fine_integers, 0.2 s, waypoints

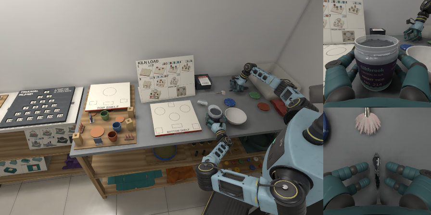R 431 -628 0, 22 21 -95, 69 -72 0, 30, tips 19 -23 109, 19 23 109, -19 22 108, -19 -22 108. L 435 -224 52, 59 -80 -9, -80 -59 0, 77, tips 19 45 131, 19 -48 131, -19 -48 131, -19 45 131. Base. Camera 302 613 918, 38 -58 -72, -83 -56 2
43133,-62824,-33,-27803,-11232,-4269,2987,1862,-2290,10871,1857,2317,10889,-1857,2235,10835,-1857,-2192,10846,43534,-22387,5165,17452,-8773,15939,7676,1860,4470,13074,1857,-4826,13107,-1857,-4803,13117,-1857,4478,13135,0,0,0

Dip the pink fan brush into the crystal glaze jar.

43111,-62824,746,-27803,-11231,-4269,3068,1861,-2353,10860,1857,2406,10869,-1857,2275,10925,-1857,-2227,10840,43538,-22385,5172,17438,-8762,15943,6203,1860,1788,12700,1857,-526,12304,-1857,-602,12316,-1857,394,12239,-4,-20,1
